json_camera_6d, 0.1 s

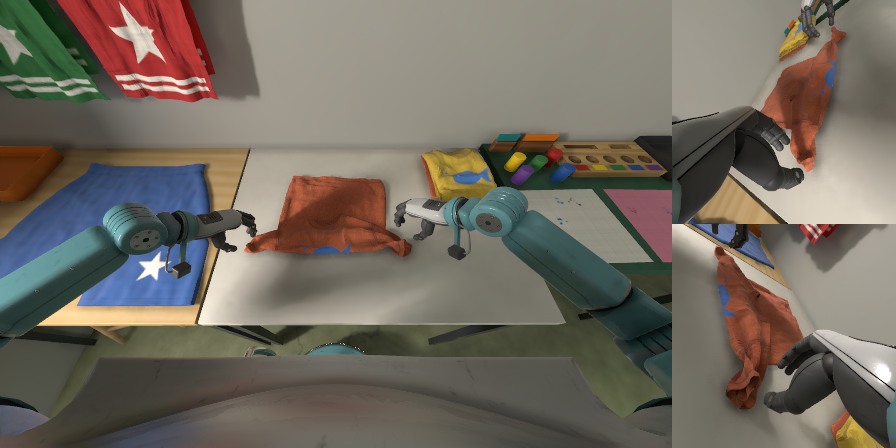R 191 13 590, -5 49 87, -67 -66 33, 41, tips 15 19 124, 21 74 125, 4 75 125. L -239 40 573, 6 48 87, -67 67 -33, 40, tips 15 -19 124, 21 -75 125, 4 -74 125. Base. Head 0 57. Camera 1346, 0 -54 -84
{"right": {"position": [0.191, 0.013, 0.590], "rotation": [-0.741, 0.566, -0.360, -0.669, -0.664, 0.333], "gripper": 0.041, "thumb": [0.015, 0.019, 0.124], "index": [0.021, 0.074, 0.125], "middle": [0.004, 0.075, 0.125]}, "left": {"position": [-0.239, 0.040, 0.573], "rotation": [0.742, 0.564, -0.362, -0.668, 0.668, -0.327], "gripper": 0.040, "thumb": [0.015, -0.019, 0.124], "index": [0.021, -0.075, 0.125], "middle": [0.004, -0.074, 0.125]}, "base": [0.000, 0.000, 0.000], "head": [0.000, 1.000]}

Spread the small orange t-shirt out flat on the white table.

{"right": {"position": [0.191, 0.011, 0.587], "rotation": [-0.741, 0.566, -0.361, -0.669, -0.664, 0.334], "gripper": 0.041, "thumb": [0.015, 0.019, 0.124], "index": [0.021, 0.075, 0.125], "middle": [0.004, 0.075, 0.125]}, "left": {"position": [-0.239, 0.038, 0.569], "rotation": [0.742, 0.564, -0.363, -0.668, 0.668, -0.327], "gripper": 0.040, "thumb": [0.015, -0.019, 0.124], "index": [0.021, -0.075, 0.125], "middle": [0.004, -0.074, 0.125]}, "base": [0.000, 0.000, 0.000], "head": [-0.003, 1.000]}
